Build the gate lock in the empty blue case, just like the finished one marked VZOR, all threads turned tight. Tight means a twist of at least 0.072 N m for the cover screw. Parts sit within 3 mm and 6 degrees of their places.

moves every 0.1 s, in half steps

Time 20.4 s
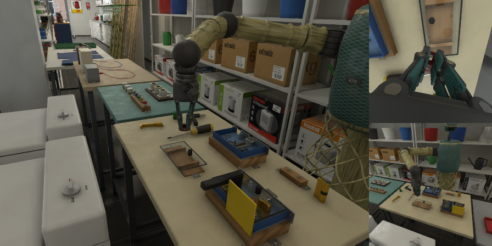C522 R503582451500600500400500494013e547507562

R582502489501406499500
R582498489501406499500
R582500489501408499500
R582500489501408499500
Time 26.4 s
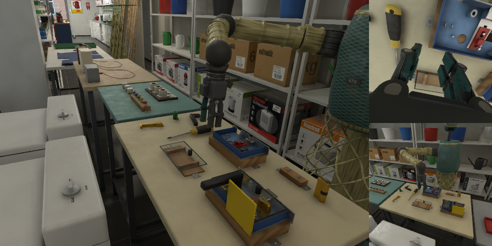C522 R523583464495600498536500407046e548510582

R395500570499508507500
R394500569499508507500e508508545
R394500569499508507500e507512538
R394500569499508507500e507510533
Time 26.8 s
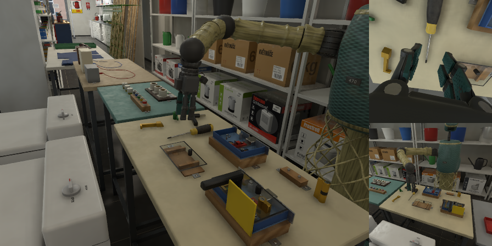C522 R500583479491600497531500405046e550511591

R394500569497508508500e507508530
R394500569499510510500e506506523
R398502568500510508500e503510514
R409510559499508507500
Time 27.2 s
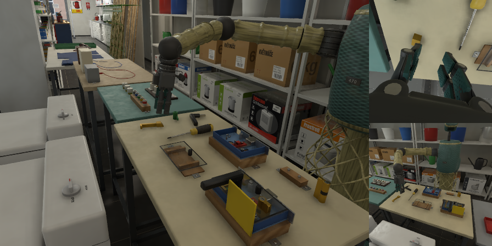C522 R477584494486599497524500403046e551513596

R424518548500506506500
R455526528
R484526507500500503500
R500516497500500503500
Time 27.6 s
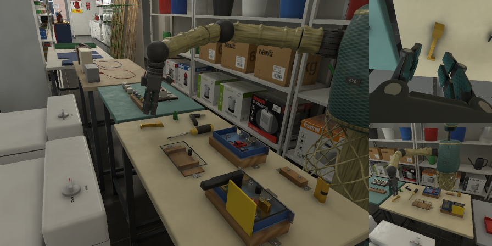C522 R466589501484599497522500402046e551516596

hold
hold
R501500499
R501502499500500500474
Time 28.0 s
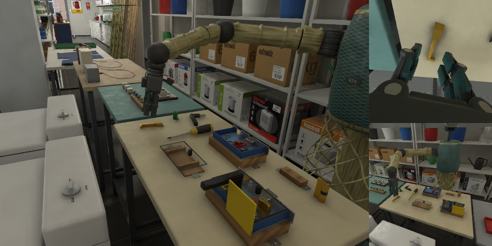C522 R467589501483599497522500402046e551516596

R503512497
R503524497
R503544497
R504556499
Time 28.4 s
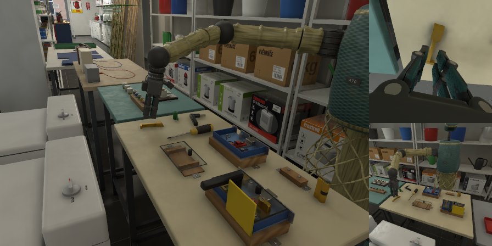C522 R467595500483599497521500402020e550518595

R503548500
R501528499
R501512499
hold
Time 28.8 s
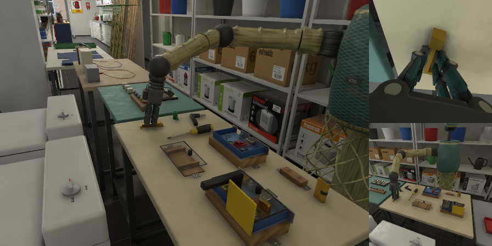C522 R467602500483599497522500402020e550521595

hold
R501498501500500500480
hold
R501498499
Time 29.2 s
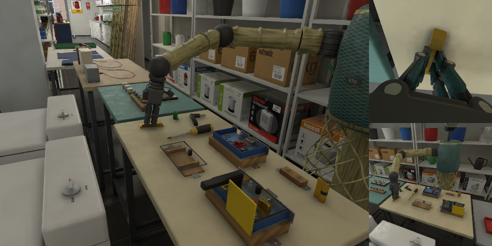C522 R467602501483599497522500402010e550521595

hold
hold
hold
R504484499
R511468494
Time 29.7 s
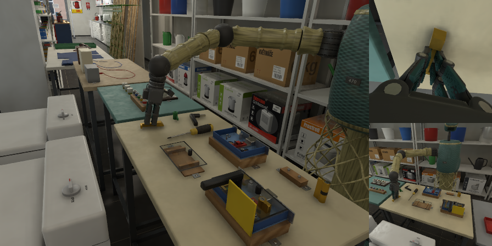C522 R468600500483599497521500402010e550521595

R537446480500496500500
R567434468501494499500
R585432458501492499500e506472514
R596442452500492500500
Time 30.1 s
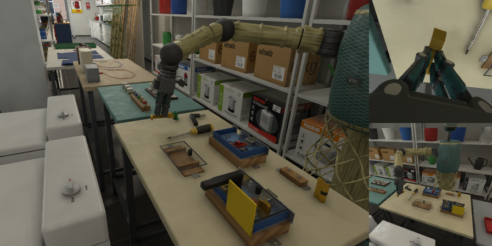C522 R482588493483598496526501403010e551515598

R603458448500492500500
R609470448501490499500
R612480445500490497500
R613490444500490497500
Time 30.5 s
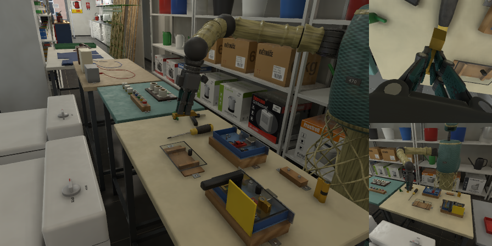C522 R505582482483598495532501405010e552510599

R613496444501490499500e496496484
R613498444501490499500
R613500444500490497500
R612498445499490499500
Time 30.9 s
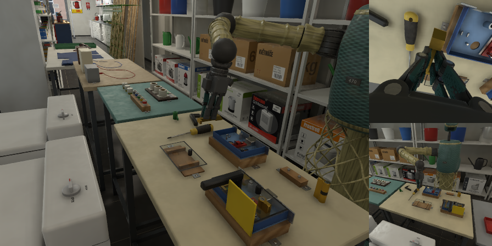C522 R526582472484599495538501408010e551508594

R602502452500492500500
R584506459501492499500e492502463
R555514473
R530518485
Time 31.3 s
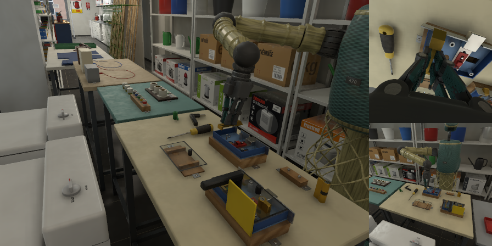C522 R544584464484599494543502410010e549508586

R511510494499498499500
hold
hold
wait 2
R503502500
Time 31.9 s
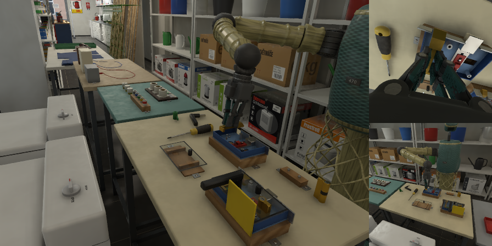C522 R545585463485599494544501410010e549508586

R503506500500502503500
R500508500
R500508500
hold
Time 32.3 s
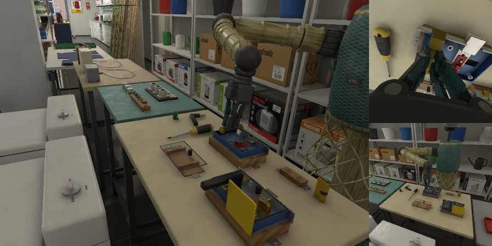C522 R545587464483598494543501410010e549509586

R501502499
R501502499
R500504500
R500506500
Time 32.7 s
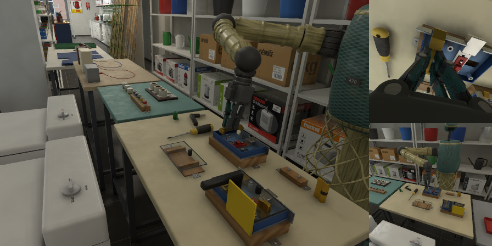C522 R545587463484598494543501410010e549509585

R500510500
R500498500
hold
hold
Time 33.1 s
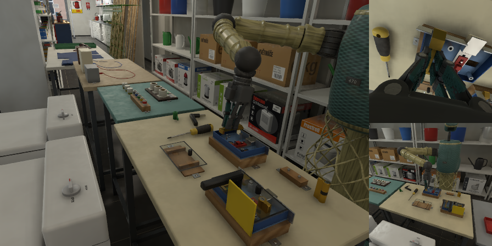C522 R545587464483598494543501410010e549509585

hold
R501498499
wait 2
R500496500
R500494500
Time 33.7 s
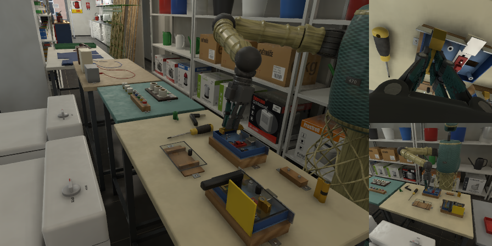C522 R545587463483598494543501410010e549509585

R501494499
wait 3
R501498501
hold
R500498503
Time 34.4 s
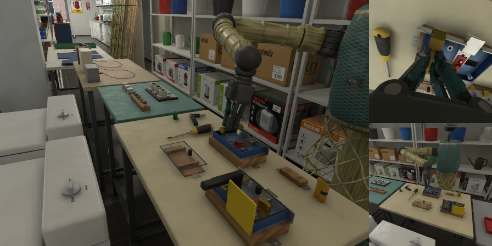C522 R545586464483598494543501410010e549509586

R499500501
R500502500
R501502499
R501502499
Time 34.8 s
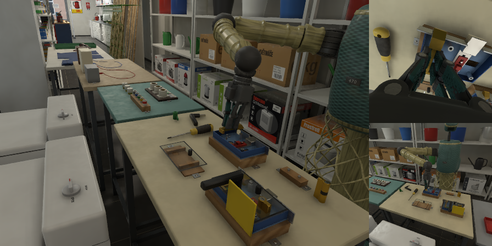C522 R545587464483598494543501410010e549509586

hold
R500504500
R500506500
R503508500
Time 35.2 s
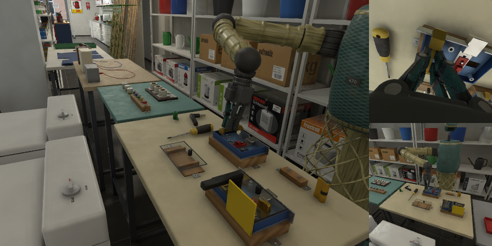C522 R545588464483598494543501410010e549509586

R503508500
R501510499
R500510500
R500510500
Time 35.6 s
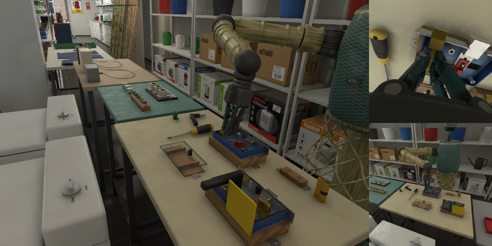C522 R545590464483598494543502410010e549510585

R500508500
R501508499
R501506499
R503506500
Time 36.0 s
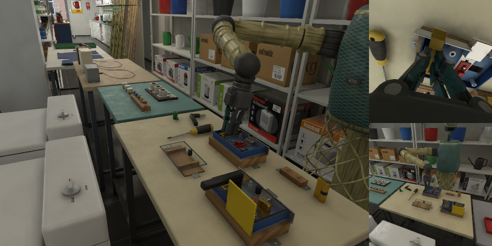C522 R545592464483598494543501410010e549511585

R501504501
R500504500
R500502500
R501502499
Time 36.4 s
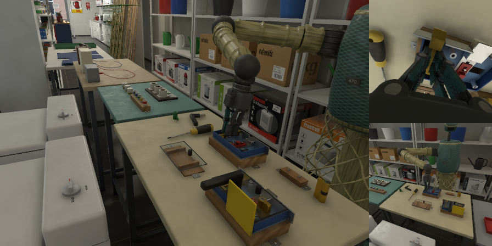C522 R545593464483598494543501410010e549511585

hold
hold
R500500500500500500510
R500500500500500500505
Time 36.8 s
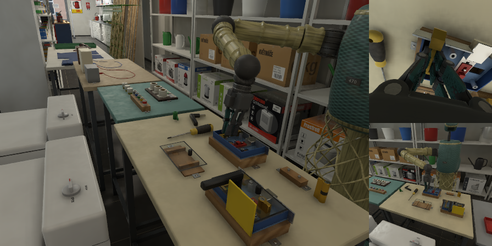C522 R545594464483598494543502410015e549511585

hold
hold
hold
hold
R500480500
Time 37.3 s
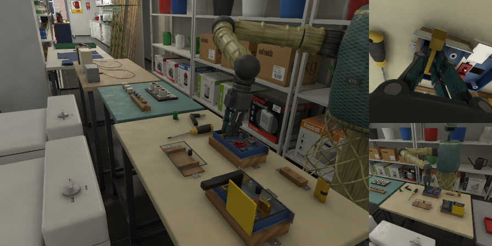C522 R545593464483598494543502410015e549512585

R496462504
R476448530501502499500e508484531
R453448558501506496531e515486558
R429462582501510493500e520492574
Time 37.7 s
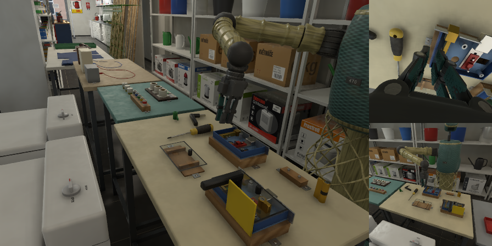C522 R538583472485599495541501409023e551508592

R418484596503512492500e521504575
R414496600503512492500e522508574
R415500599503512492500e522512568
R415498599503512492500e522512562
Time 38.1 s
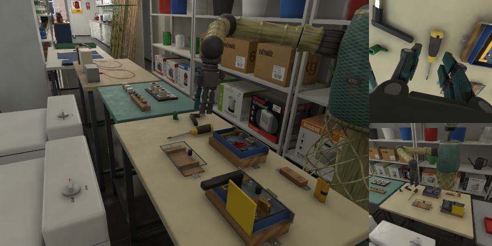C522 R519582493492600497532500405046e555509608

R414500600503512492500
R414500600503512494500
R418500599503510494500
R425504589503510494500
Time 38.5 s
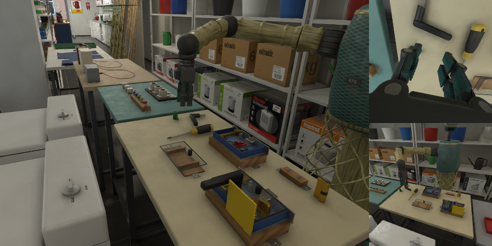C522 R501582515498600499525500403046e560511619

R433508578503510494500e508514520
R456516549501506496500
R477520525
R493512507
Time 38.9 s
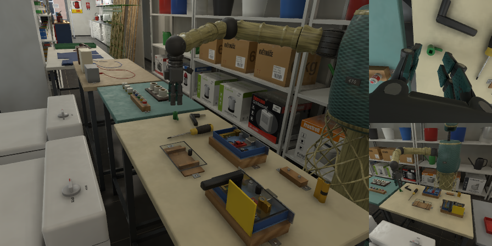C522 R492586524501600500521499402046e561514622

hold
R501498499
hold
hold
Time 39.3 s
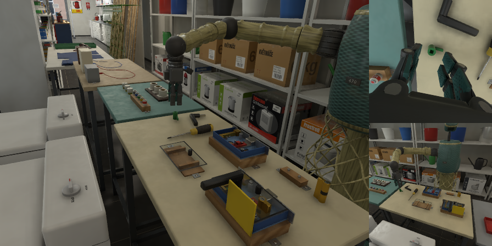C522 R492586525500600500521500402046e561514622

hold
R503510497500502500485
R503524497
R504544499500502500500
R503554497500502500500
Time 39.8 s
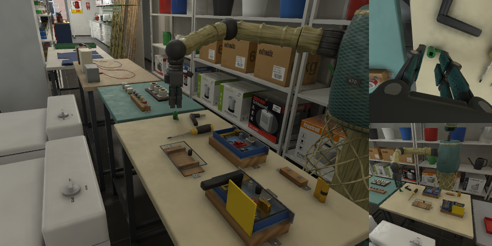C522 R493591524500600500520500402031e561515622

R503546497
R501528499
R503512500
hold
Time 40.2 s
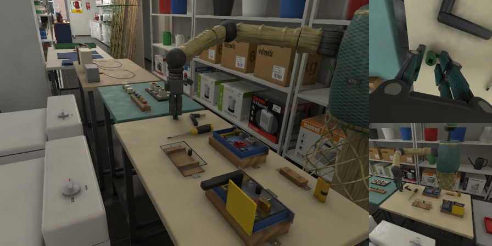C522 R493598524500600500519500402031e560518621

hold
R501500499500500500469
hold
hold
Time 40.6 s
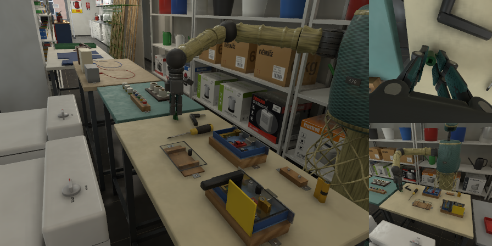C522 R493598524500600500519500402019e560518621

hold
hold
hold
R501484496500504500500
R507466487500512500500
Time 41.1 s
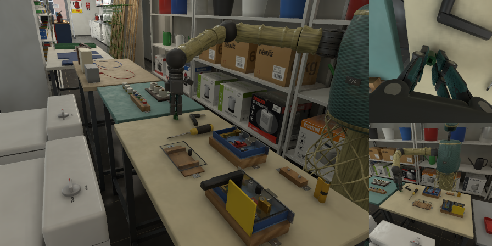C522 R493597524500600500518500402019e560517621

R523448466500536500500
R540438444500562500500
R548440429500576500500e489474472
R551448427499580499500e486480466
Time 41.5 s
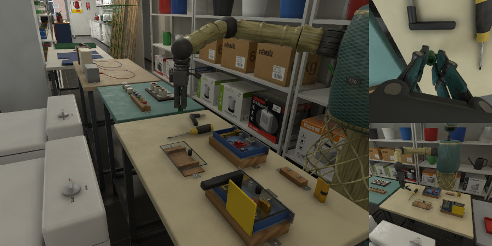C522 R500586514500600500479500402019e559512617

R551462427499582499500e486478463
R551472427499584499500e485482459
R551482427499584499500
R551488427499582499500
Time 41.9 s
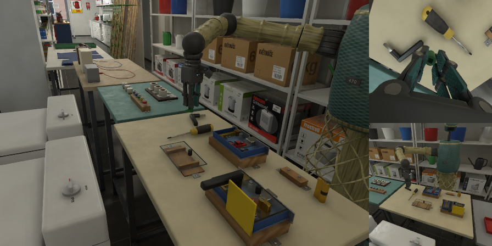C522 R511579498500600500426500433019e556508609

R551492427500584500500
R554496424500586500500
R555500422500588500500
R552500422499588499500e485490439
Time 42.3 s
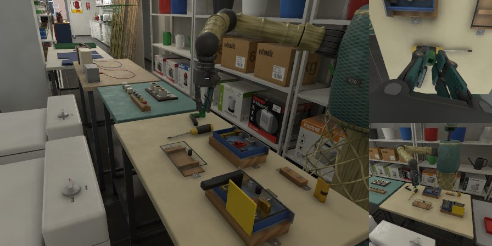C522 R522579482499600501401500490019e553503597

R552498422499588499500e486492438
R554498424499586499500e489486438
R554498424500586500500e490484434
R554498424500588500500
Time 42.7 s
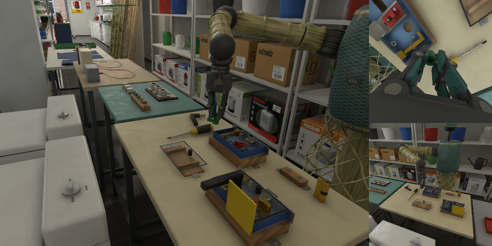C522 R534579466500600501414499552019e550500583

R548502429500582500500
R543504438499570499500
R533510456499550499500
R518516476500530500500
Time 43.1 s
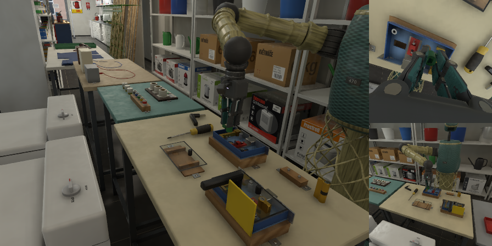C522 R543580453501600501451499587019e549498570

R507512490500514500500
R503504497
hold
hold
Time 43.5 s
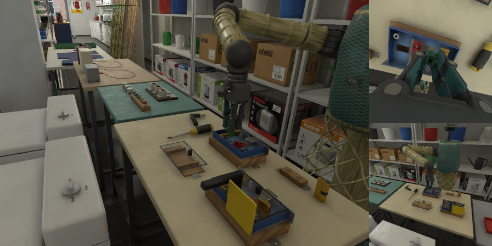C522 R544582451501600501456499590019e549498568

hold
R500500500
R500500500500502500500
R499500501
hold
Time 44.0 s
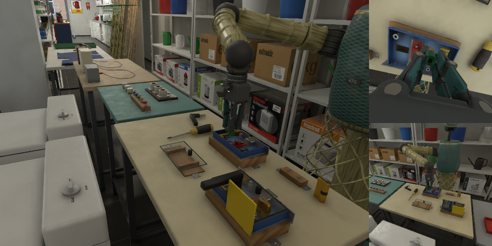C522 R544582452501600501457499590019e549498568

hold
hold
R503500500500494500500
R503504500499482501500
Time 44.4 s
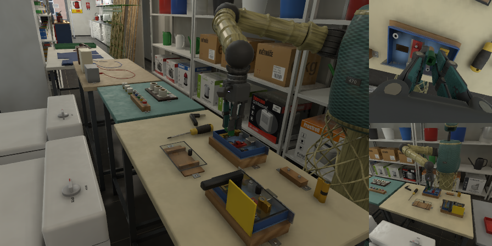C522 R544582452501600501454499589019e549498568

R501506499499476501500
R501510499500484500500
R501510499500494500500
R501512499e497512500
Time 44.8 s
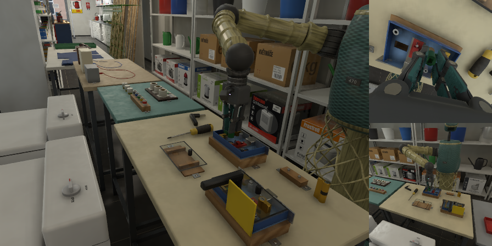C522 R544584452500600501445500584019e549499568

R500510500e497514500
R500510500
R500510500
R503510500
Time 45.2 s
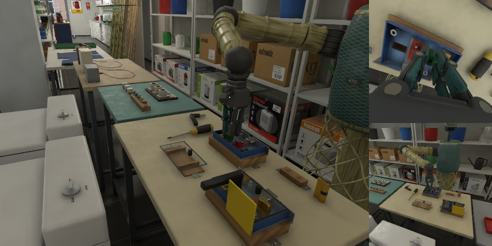C522 R544587452500600501445500584019e548502568

R503510500
R500508500
R500508500
R500508500
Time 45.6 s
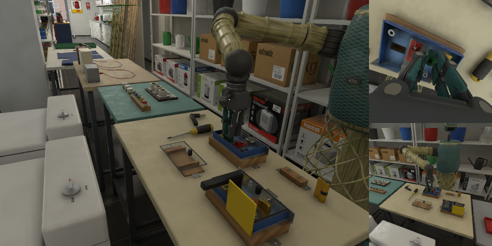C522 R544589452500600501445500584019e548502568

R501506499
R500504500
R500502500
hold
